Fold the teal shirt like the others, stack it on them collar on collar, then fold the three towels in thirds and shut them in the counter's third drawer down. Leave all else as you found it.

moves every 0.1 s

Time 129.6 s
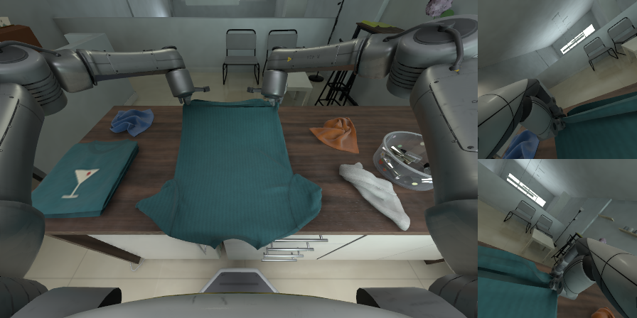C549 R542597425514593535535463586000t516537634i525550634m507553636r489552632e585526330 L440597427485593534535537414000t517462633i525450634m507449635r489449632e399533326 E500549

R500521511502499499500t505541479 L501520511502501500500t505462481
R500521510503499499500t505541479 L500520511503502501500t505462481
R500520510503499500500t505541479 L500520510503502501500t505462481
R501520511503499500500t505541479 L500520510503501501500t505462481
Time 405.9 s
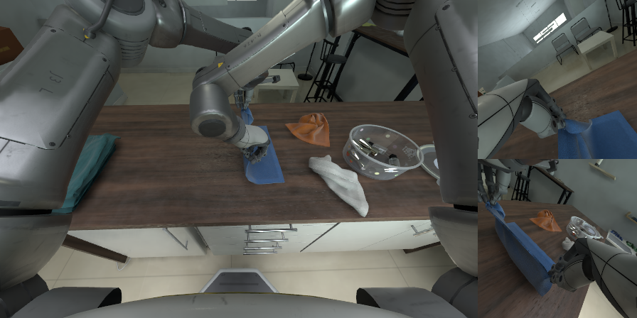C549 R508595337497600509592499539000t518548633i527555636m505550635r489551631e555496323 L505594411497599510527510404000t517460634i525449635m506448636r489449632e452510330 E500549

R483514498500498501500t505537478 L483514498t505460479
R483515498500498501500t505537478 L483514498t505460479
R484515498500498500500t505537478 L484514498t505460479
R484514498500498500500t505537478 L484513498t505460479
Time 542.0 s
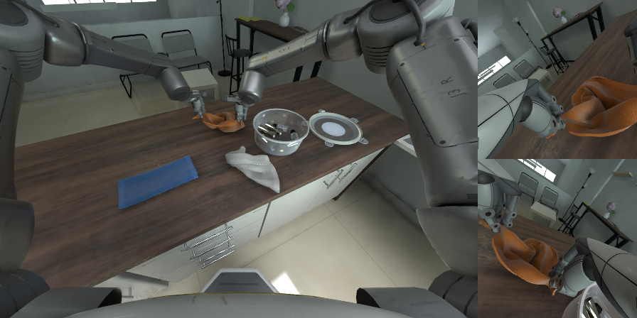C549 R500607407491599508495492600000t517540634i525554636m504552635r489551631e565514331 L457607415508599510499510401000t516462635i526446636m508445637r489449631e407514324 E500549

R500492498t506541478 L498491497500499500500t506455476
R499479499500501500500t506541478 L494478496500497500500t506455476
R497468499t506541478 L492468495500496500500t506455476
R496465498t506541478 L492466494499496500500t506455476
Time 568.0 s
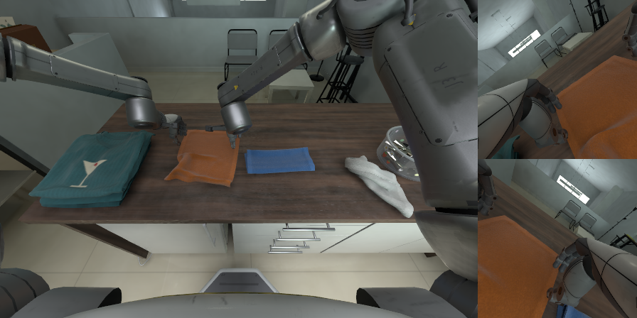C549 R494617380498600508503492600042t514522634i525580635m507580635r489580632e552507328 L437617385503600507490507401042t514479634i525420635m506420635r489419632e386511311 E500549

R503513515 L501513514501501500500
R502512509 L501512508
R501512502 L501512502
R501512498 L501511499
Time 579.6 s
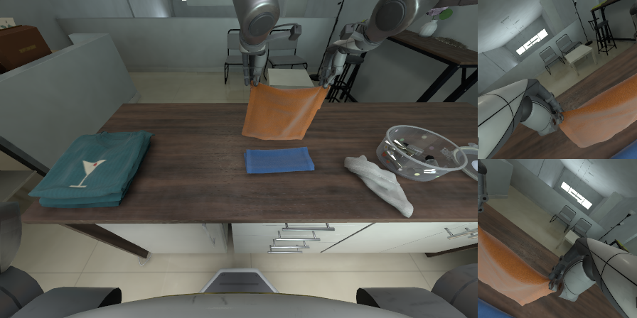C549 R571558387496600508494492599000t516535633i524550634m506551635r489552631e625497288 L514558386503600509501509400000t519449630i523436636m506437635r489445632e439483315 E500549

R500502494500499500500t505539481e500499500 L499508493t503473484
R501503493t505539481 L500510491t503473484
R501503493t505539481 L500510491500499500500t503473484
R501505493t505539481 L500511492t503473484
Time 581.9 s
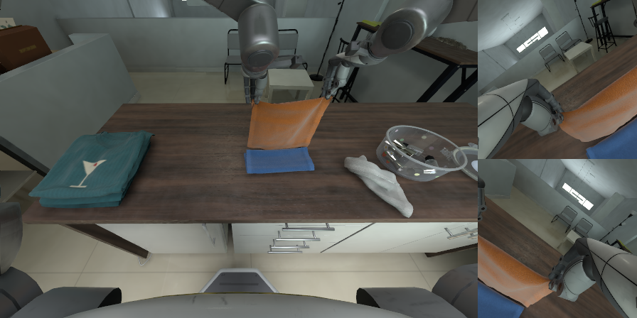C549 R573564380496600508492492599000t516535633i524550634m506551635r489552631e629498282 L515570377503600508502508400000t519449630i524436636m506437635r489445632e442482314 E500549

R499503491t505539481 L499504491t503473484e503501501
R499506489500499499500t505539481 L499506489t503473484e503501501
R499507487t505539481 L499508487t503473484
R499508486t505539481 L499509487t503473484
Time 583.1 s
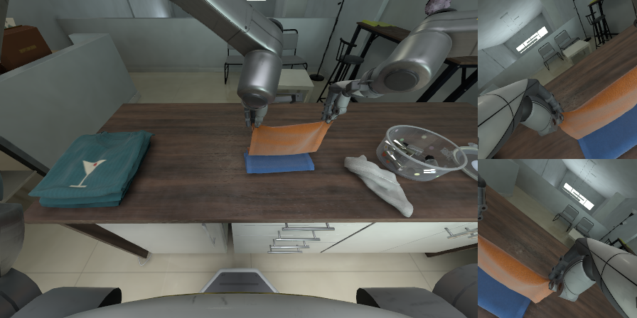C549 R573578364497600508491492599000t516535633i524550634m506551635r489552631e634501276 L515584361503600508502508400000t519449630i524436636m506437635r489445632e448481313 E500549

R499515483t505539481 L499516483t503473484
R499516483499500500500t505539481 L499517483t503473484
R499517483t505539481 L499517484t503473484
R499517483t505539481 L499517483t503473484
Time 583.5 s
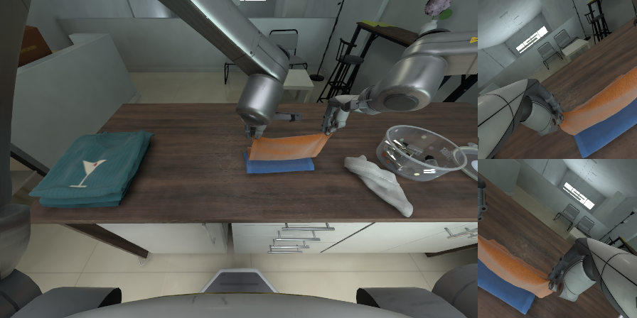C549 R573585357496600507492492599000t516535633i524550634m506551635r489552631e636503274 L515591355503600508502508400000t519449630i524436636m506437635r489445632e452483314 E500549

R499517484t505539481 L499517483t503473484
R499517483t505539481 L499517483t503473484e516506502
R499515485t505539481 L499515485t503473484
R499507491t505539481 L499508491t503473484
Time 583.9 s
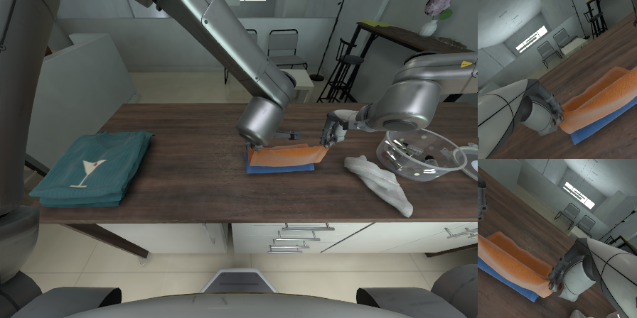C549 R573592351496600507492492599000t516535633i524550634m506551635r489552631e638505273 L515598348503600508502508400000t519449630i524436636m506437635r489445632e457485314 E500549

Rt505539481 Lt503473484
R498499499t505539481 Lt503473484
R498499499t505539481 Lt503473484
Rt505539481 Lt503473484
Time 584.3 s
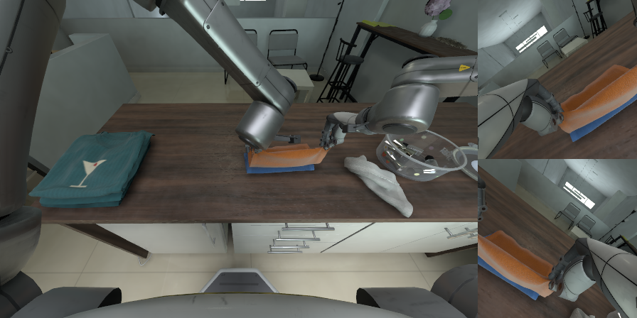C549 R573593350496600507492492599000t516535633i524550634m506551635r489552631e638506273 L515599347503600508502508400000t519449630i524436636m506437635r489445632e458485314 E500549

Rt505539481 Lt503473484
Rt505539481 Lt503473484
Rt505539481 Lt503473484
Rt505539481 Lt503473484
R499502501t505539481 L498499501t503473484
R499506503t505539481 L498498503t503473484
R498508505t505539481 L499498505t503473484
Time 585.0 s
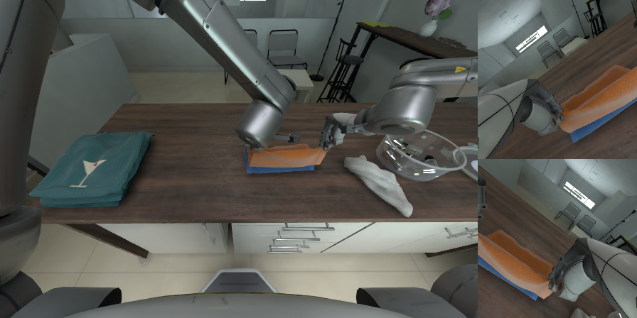C549 R573595351496600507491493599000t516535633i524550634m506551635r489552631e638506274 L515599348503600508502508400000t519449630i524436636m506437635r489445632e457485315 E500549

R498507506t505539481 L499498505t503473484
R499507505501500500500t505539481 L498498504t503473484
R499506505t505539481 L498498505t503473484
R498505510500500500500t505539481e492498514 L499500510t503473484
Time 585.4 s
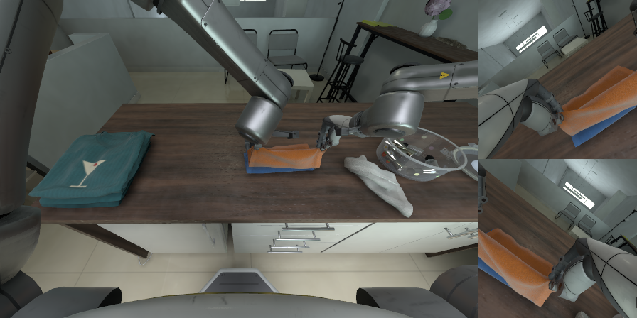C549 R573598354496600508491492599000t516535633i524550634m506551635r489552631e636507278 L514599351503600508502508400000t519449630i524436636m506437635r489445632e456485315 E500549

R498505517t505539481e489496519 L499503517t503473484
R499504521499500500500t505539481 L499505521499500500500t503473484
R499505521t505539481 L498505521t503473484
R499505518498500499500t505539481 L499505518498500499500t503473484
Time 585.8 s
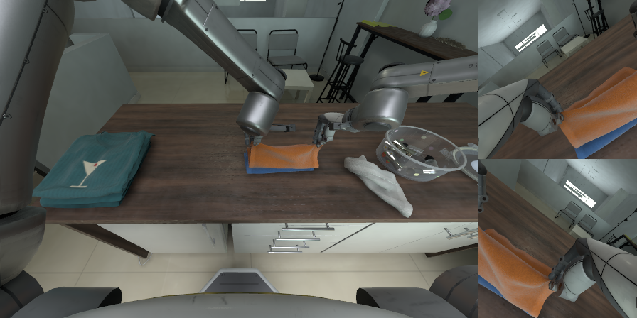C549 R573600361496600506492494599000t516535633i524550634m506551635r489552631e632506285 L515601358503600507502507400000t519449630i524436636m506437635r489445632e455489318 E500549

R499506515498500499500t505539481 L499506514498500499500t503473484
R499507513498500500500t505539481 L498507513498500500500t503473484
R499507512498500500500t505539481 L499508513498500500500t503473484
R499507513498500500500t505539481 L500507513498500499500t503473484
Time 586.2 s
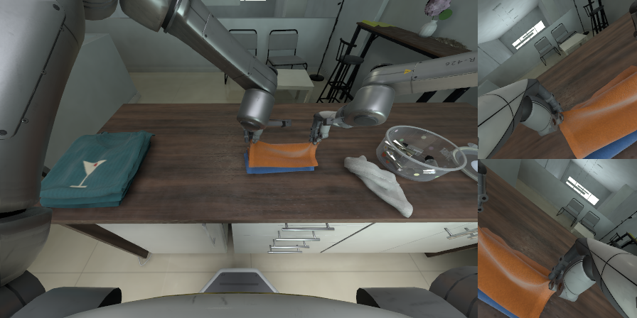C549 R572604368497600503491497600000t516535633i524550634m506551635r489552631e629507291 L514604365503600503502503400000t519449630i524436636m506437635r489445632e453494322 E500549

R499508513498500500500t505539481 L499508513497500499500t503473484
R499511513497500499500t505539481 L498511513497500500500t503473484
R499513514496500499500t505539481 L498514514496500500500t503473484
R499515514496500500500t505539481 L499516514496500499500t503473484
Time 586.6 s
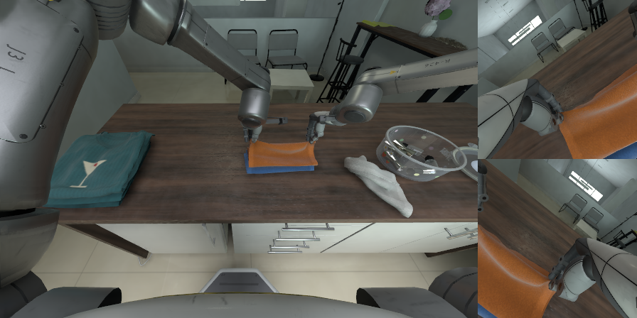C549 R572609374498600497491503600000t516535633i524550634m506551635r489552631e625509298 L515609371503600498502498400000t519449630i524436636m506438635r489445632e451501326 E500549

R499516514497500500500t505539481 L499516514497500499500t503473484
R499515510497500500500t505539481 L499515510497500500500t503473484
R499513507498500500500t505539481 L499514506497500500500t503473484
R499512505498500500500t505539481e491508513 L499513504498500499500t503473484
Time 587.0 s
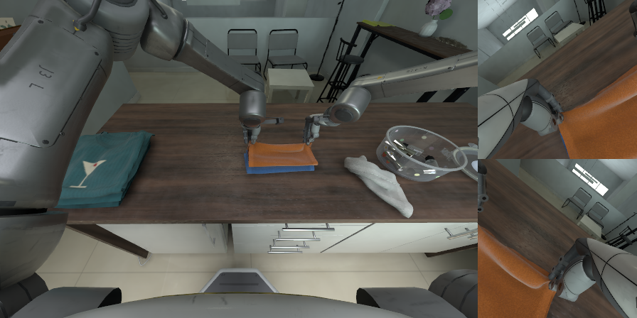C549 R572616379497600492491508599000t516535633i524550634m506551635r489552631e622513303 L515616376503600492502492400000t519449630i524436636m506438635r489445632e450508329 E500549

R499512504498500499500t505539481e491508512 L499512504498500499500t503473484
R499508502t505539481 L498507502t503473484
Rt505539481 Lt503473484
Rt505539481 L499499499t503473484
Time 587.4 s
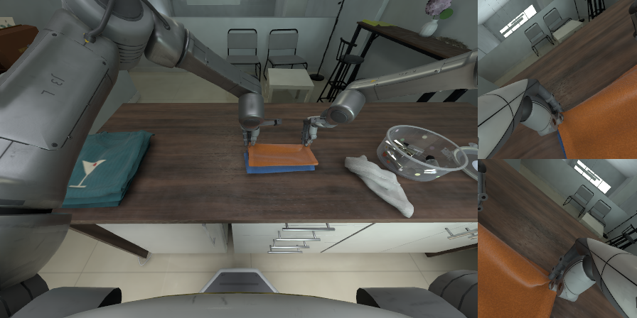C549 R573619380498599490491510599000t516535633i524550634m506551635r489552631e620514306 L514619377504599490502490401000t519449630i524436636m506438635r489445632e450512330 E500549

Rt505539481 Lt503473484
Rt505539481 Lt503473484
R498499499t505539481 Lt503473484
Rt505539481 Lt503473484
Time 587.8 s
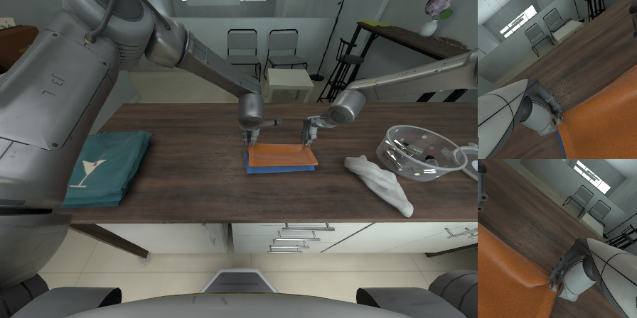C549 R573619380498600490491510599000t516535633i524550634m506551635r489552631e620514306 L514619377504599490502490400000t519449630i524436636m506438635r489445632e450512331 E500549

Rt505539481 L498499499t503473484
Rt505539481 Lt503473484
Rt505539481 Lt503473484
Rt505539481 L499499499t503473484
Rt505539481 Lt503473484
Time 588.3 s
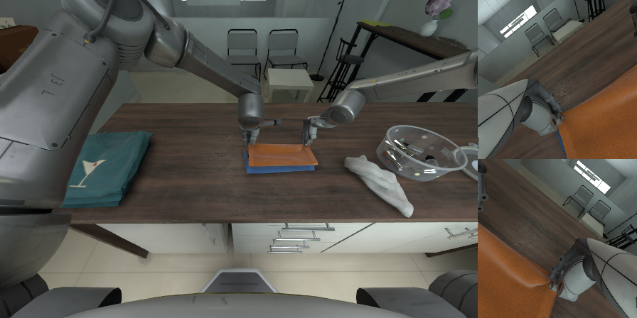C549 R572619380498600490491510599000t516535633i524550634m506551635r489552631e620514306 L514619377504599491502490400000t519449630i524436636m506438635r489445632e450512331 E500549

Rt504536484i495483491m499490494r500502501 Lt502476487i498524490m500512495r500498500
Rt501520493i499499498m500504498r500511501 L499499499t499494496i500510495m500501497r500490501
Rt499497500i502520502m500524502r500522502 Lt496519503i498492499m500488500r500482500
Rt497485501i501525502m500525500r500523500 Lt495529504i497484500m500485499r500478500
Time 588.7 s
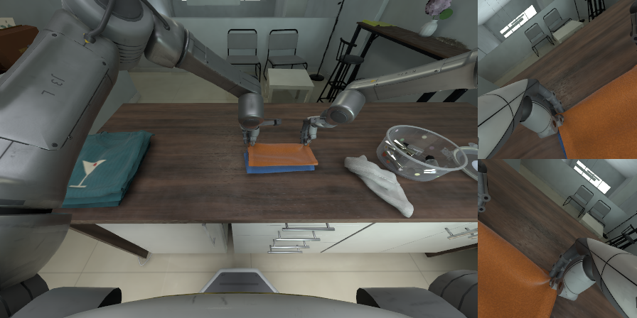C549 R572619380498600490491510599009t517538632i525560635m507566636r489567633e620514306 L514619377504599490502490400008t518457631i525434635m507431635r489431632e450512331 E500549

Rt497480502i500526500m500521499r500514499 Lt495531504i498482500m500484500r500486499
Rt498487501i499515499m500510499r500509499 Lt497517501i499490500m500492500r500492499
Rt499496500i499506499m500503500 Lt499505500i499497500
Lt500499500
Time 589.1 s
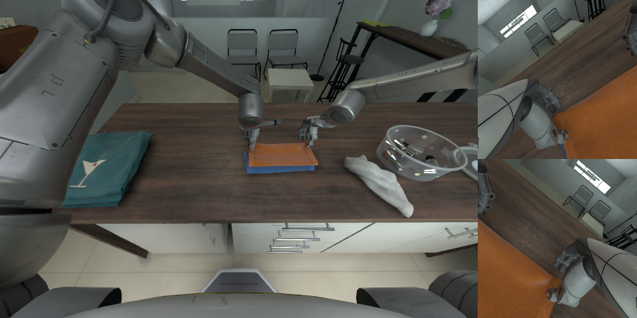C549 R572619380498599490491510599043t514521634i525580635m507580635r489580632e620514306 L514619377504599490502490400043t514479634i525420635m507420635r489420631e450512331 E500549

Rt500501500 Lm500501500
Ri500499500
R499498499
L499498499
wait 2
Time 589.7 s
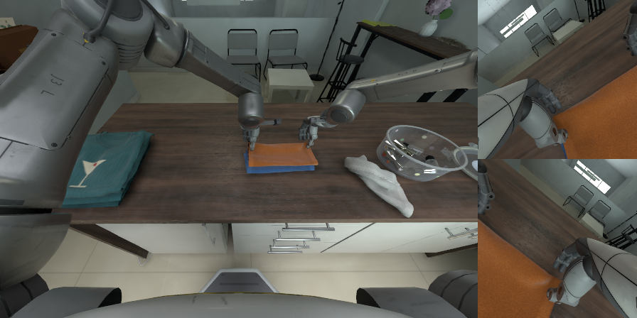C549 R572619380498600490491510599041t514522634i525579635m507580635r489580632e620514306 L514619378504599490502490400042t514478634i525420635m507420635r489420631e450512330 E500549

R499498499
L499499499
R499496499 L499496500e503499500
R499490500501500500500 L499490500501500500500e502495498
R499486500502500500500 L499486500502500500500
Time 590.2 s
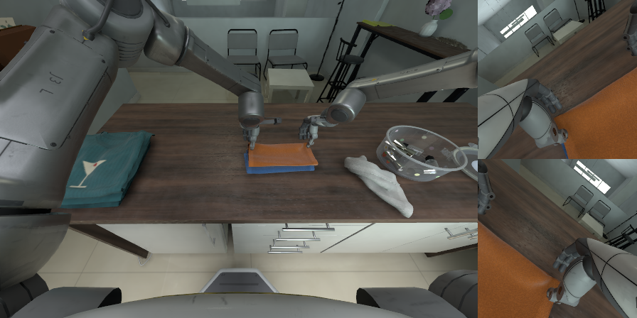C549 R572617381498600491491509599041t514522634i525579635m507580635r489580632e620514305 L514618378503600491502491400042t514478634i525420635m507420635r489420631e450510330 E500549

R499485499502500500500 L499485499503500500500
R498484500503500501500 L499484500
R498484500 L499485500502500500500
R499485500502500500500 L499485501502500500500
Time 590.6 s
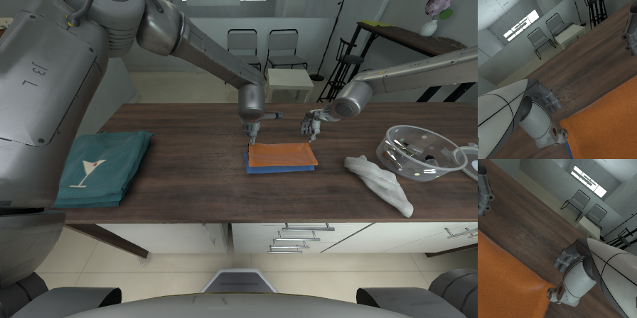C549 R572611382497600494491506599041t514522634i525579635m507580635r489580632e622511303 L514611379504600494502494400042t514478634i525420635m507420635r489420631e449506328 E500549

R499485500502500500500 L499484501503500500500
R499487500502500500500 L499487500
L499493499501500500500
R499497499
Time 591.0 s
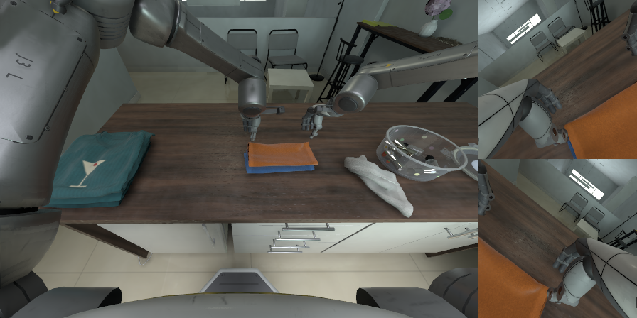C549 R572606382497600497491503600041t514522634i525579635m507580635r489580632e623509301 L514607379503600497502497400042t514478634i525420635m507420635r489420631e449503327 E500549

hold
hold
R502492496501502500500
R505484494502503500500
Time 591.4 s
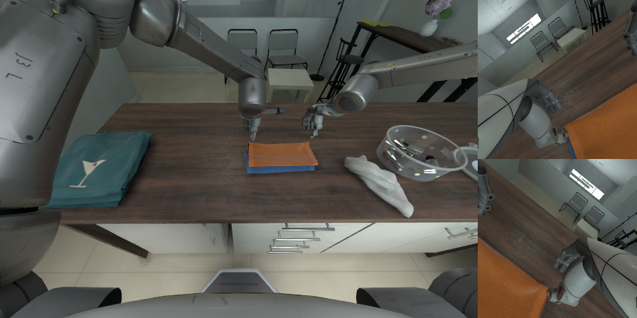C549 R573606382497600497492503600041t514522634i525579635m507580635r489580632e623509300 L514607379503600497502497400042t514478634i525420635m507420635r489420631e449503326 E500549

R506479493502504500500
R506479494501504500500e503491491
R506480494501503500500
R507481493501504499500
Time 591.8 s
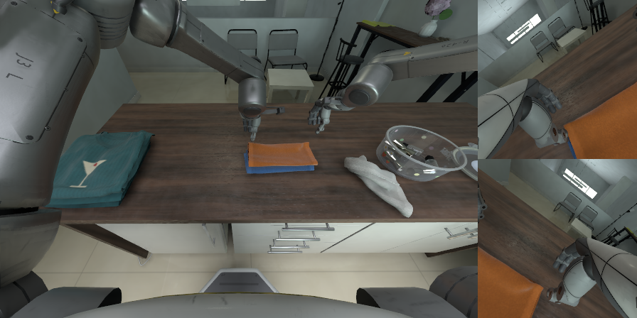C549 R576598380497600499497500600041t514522634i525579635m507580635r489580632e626505294 L514607379503600497502497400042t514478634i525420635m507420635r489420631e449503327 E500549

R513485487500506499500e513502484
R519488481500507499500e517505480
R523489478500508499500
R523489478500508499500
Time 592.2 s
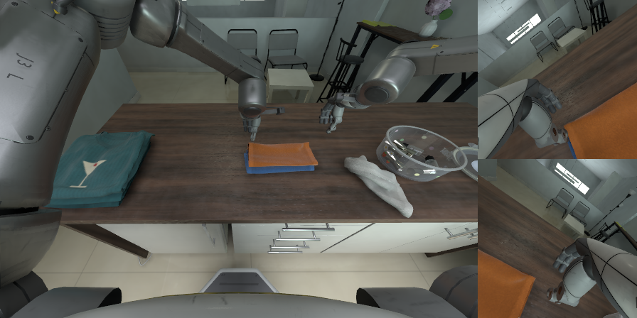C549 R584592373498600500508500600041t514522634i525579635m507580635r489580632e632505285 L514607379503600497502497400042t514478634i525420635m507420635r489420631e449503327 E500549

R521489478500508499500
R521490478499508499500
R522490478499508499500
R523490478499508499500
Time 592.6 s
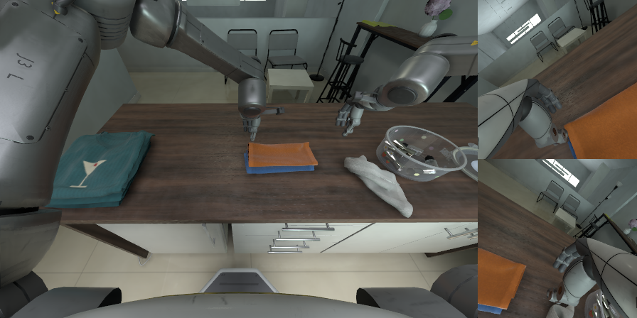C549 R594588364499600500519500598041t514522634i525579635m507580635r489580632e638506273 L514607379503600497502497400042t514478634i525420635m507420635r489420631e449503327 E500549

R523489478500508499500
R522490477500508499500
R520495473499508499500
R518499469499508499500
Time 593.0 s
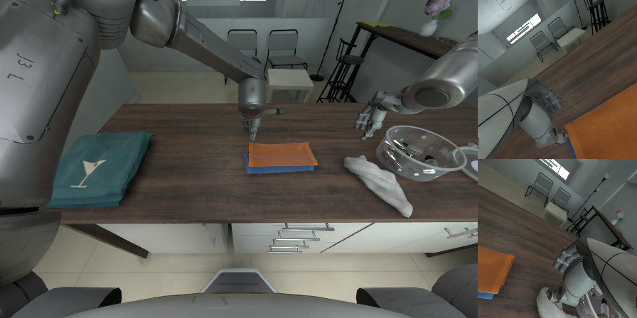C549 R603585355499600501531500595041t514522634i525579635m507580635r489580632e644510261 L514607379503600497502497400042t514478634i525420635m507420635r489420631e449503327 E500549

R518501467499508499500
R518501467500508499500
R518501467500508500500
R518501466499508500500
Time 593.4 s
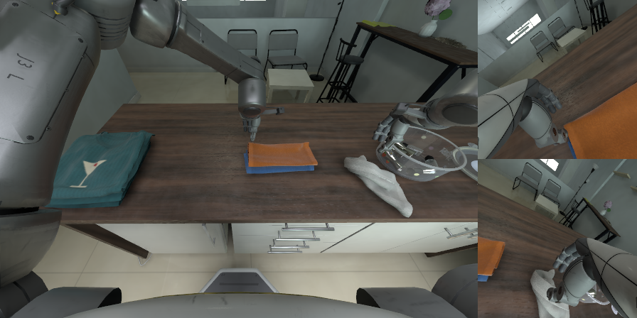C549 R611586341500600501542499591041t514522634i525579635m507580635r489580632e648517246 L514607380503600497502497400042t514478634i525420635m507420635r489420631e449503327 E500549

R518501466499508499500
R517501466499508499500
R517502466499508500500
R517502469499507500500
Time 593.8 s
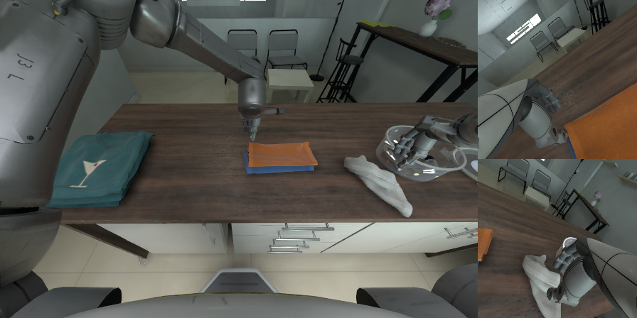C549 R619587327500600500553500585041t514522634i525579635m507580635r489580632e650527230 L514607380503600497502497400042t514478634i525420635m507420635r489420631e449503327 E500549

R511500480500505500500
R503499492
hold
hold
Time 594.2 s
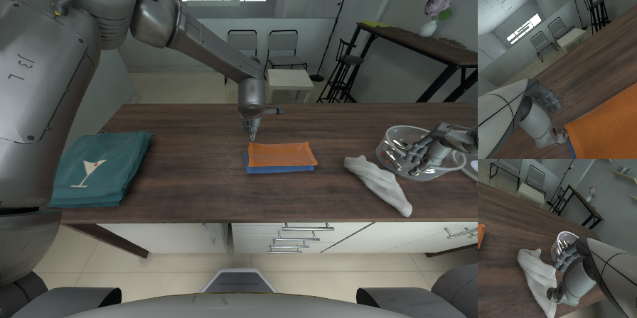C549 R622587322500600501556500583041t514522634i525579635m507580635r489580632e650530224 L514607380503600497502497400042t514478634i525420635m507420635r489420631e449503328 E500549

hold
R505510495500496499500e500509493
R511521491501492499500
R514526489502491499500
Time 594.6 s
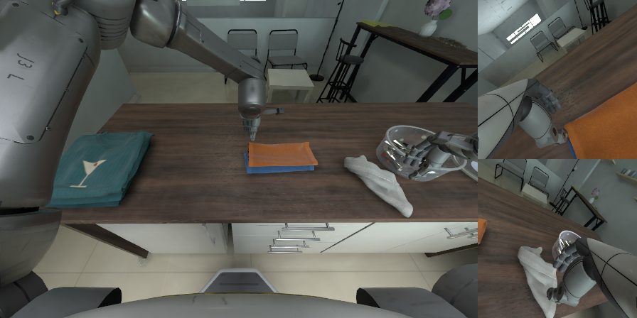C549 R625592321501600501552499586041t514522634i525579635m507580635r489580632e650533220 L514607380503600497502497400042t514478634i525420635m507420635r489420631e449503327 E500549

R514526489503491499500
R513526490503490499500e494503480
R513526490502490499500e495492483
R514525490502491499500e495485490
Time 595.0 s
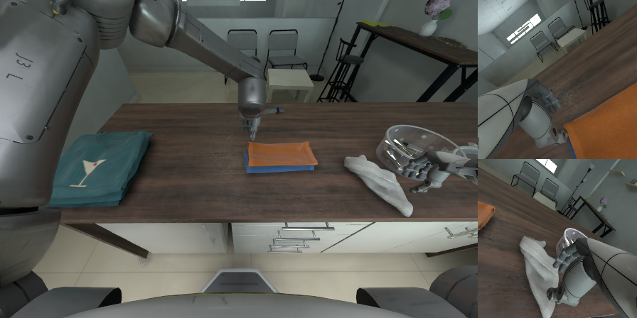C549 R631603317502600504539496592041t514522634i525579635m507580635r489580632e647535211 L514607380503600497502497400042t514478634i525420635m507420635r489420631e449503327 E500549

R514525490503491499500e495481496
R514526490503491499500e497480499
R513523491502491499500e499481505
R507514493e500487507
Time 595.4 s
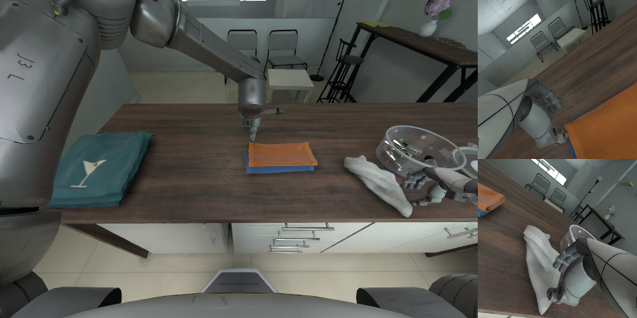C549 R637615314502600507526492596041t514522634i525579635m507580635r489580632e645527210 L514607380503600497502497400042t514478634i525420635m507420635r489420631e449503328 E500549

R502505497501498500500
hold
R499498499500500500500
hold
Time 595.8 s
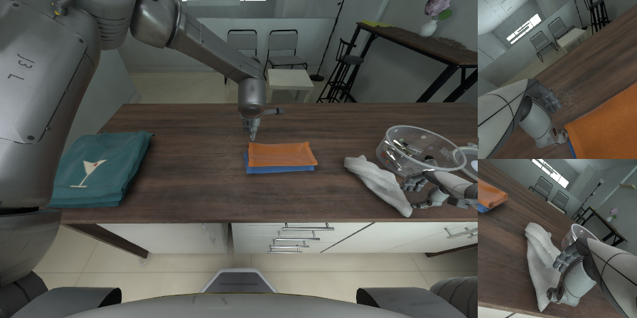C549 R638616313502600508524492597041t514522634i525579635m507580635r489580632e645526210 L514607380503600497502497400042t514478634i525420635m507420635r489420631e449503327 E500549

hold
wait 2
R498498500
hold
R498498500
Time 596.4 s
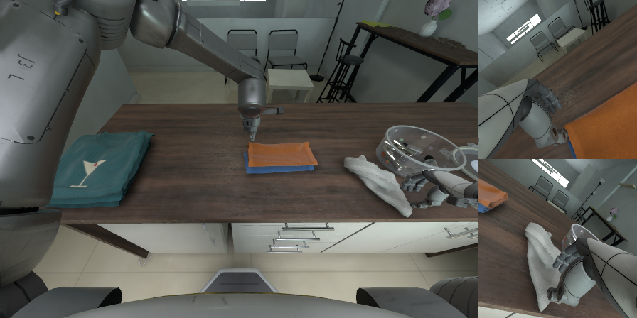C549 R638616313502600508524492597041t514522634i525579635m507580635r489580632e645526210 L514607380503600497502497400042t514478634i525420635m507420635r489420631e449503327 E500549

hold
hold
R499499499
R500503498
R503510497
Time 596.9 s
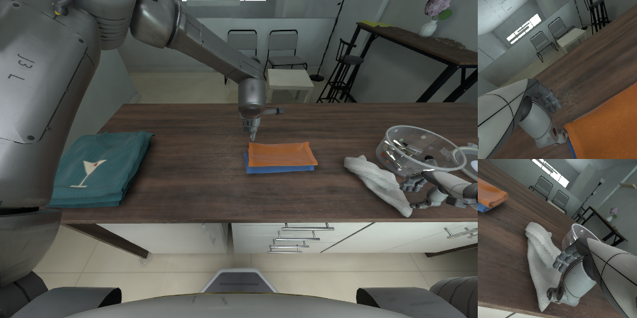C549 R638617313502600508524492597041t514522634i525579635m507580635r489580632e646526210 L514607380503600497502497400042t514478634i525420635m507420635r489420631e449503328 E500549

R505515496
R506517496
R504515497
R502511498e503497512
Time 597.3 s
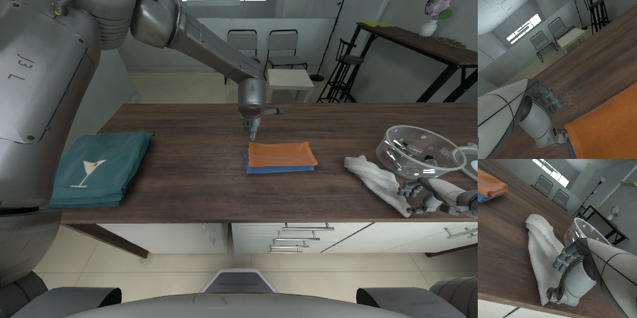C549 R640624312502600508524492597041t514522634i525579635m507580635r489580632e646526214 L514607380503600497502497400042t514478634i525420635m507420635r489420631e449503327 E500549

R499508499e503497512
R498507499
R499507499
R500509499
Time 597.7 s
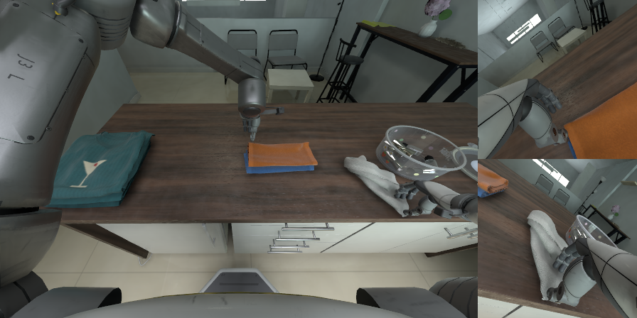C549 R640628312502600508524492597041t514522634i525579635m507580635r489580632e648525217 L514607380503600497502497400042t514478634i525420635m507420635r489420631e449503328 E500549

R499506499
R500505498
hold
R500505499
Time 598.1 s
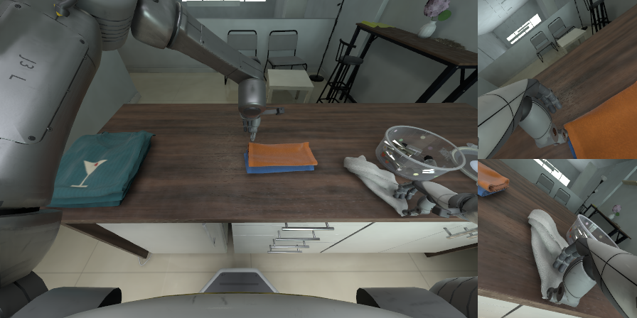C548 R640628313502600507524493597041t514522634i525579635m507580635r489580632e648525219 L514607380503600497502497400042t514478634i525420635m507420635r489420631e449504328 E500549

hold
hold
Rt500502500i500498500m500497500r500496500
Rt501503500i500496500m500495500r500495500
Rm500495500r500495500
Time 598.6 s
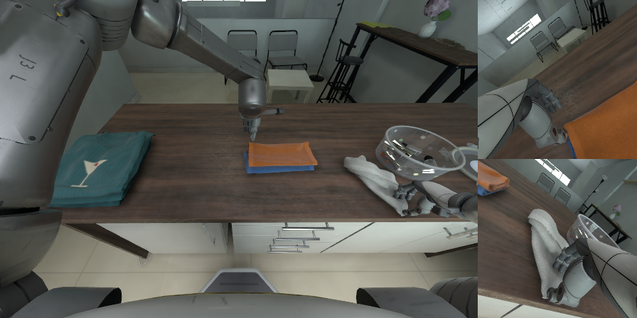C548 R640628313502600506524494597039t514522633i525578635m507577635r489577632e648525219 L514607380503600497502497400042t514478634i525420635m507420635r489420631e449504328 E500549

Ri500496501m500495500r500495500
Ri500497500m500495500r500495500
Ri500496500m500495500r500494500
Rt500498501i500494500m500495500r500494500
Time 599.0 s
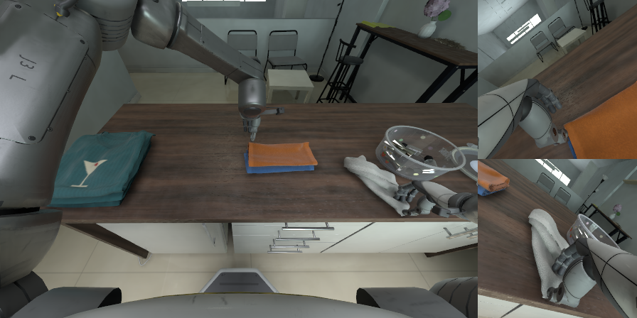C548 R640628313502600506524494597033t514523633i525573635m507571635r489571632e648525220 L514607380503600497502497400042t514478634i525420635m507420635r489420631e449504328 E500549

Ri500496500m500495500r500494500
Ri500495500m500495500r500494500
Ri500495500m500495500r500494500
Ri500495500m500495500r500494500
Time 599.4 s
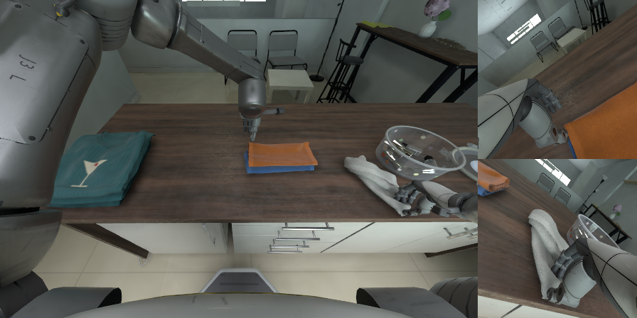C548 R640628313502600506524494597028t514522634i525567636m507565635r489563632e648525219 L514607380503600497502497400042t514478634i525420635m507420635r489420631e449504328 E500549

Ri500495500m500495500r500494500
Ri500494500m500495500r500494500
Ri500494500m500495500r500494500
Ri500494500m500494500r500494500
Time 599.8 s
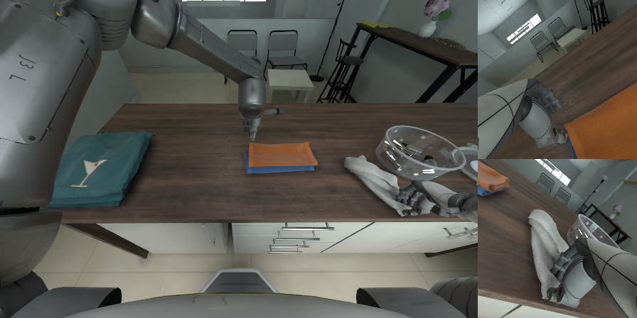C548 R640628313502600506524493597021t514522634i525560636m507558636r489555632e648525219 L514607380503600497502497400042t514478634i525420635m507420635r489420631e449504328 E500549

Ri500494500m500494500
Ri500494499m500494499
Rt500504500m500499499
Rt502520497i498491496m499496498
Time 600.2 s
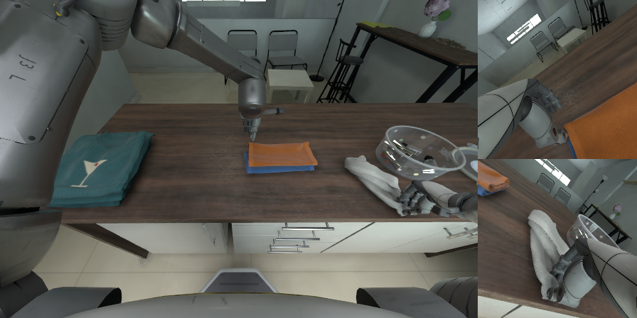C548 R640628313502600506524493597014t514522634i525553635m507552635r489551632e648525219 L514607380503600497502497400042t514478634i525420635m507420635r489420631e449504328 E500549

Rt504535490i496484492m499492495
Rt505544483i495479489m499488494
Rt505540483i495480490m499488494
Rt505539483
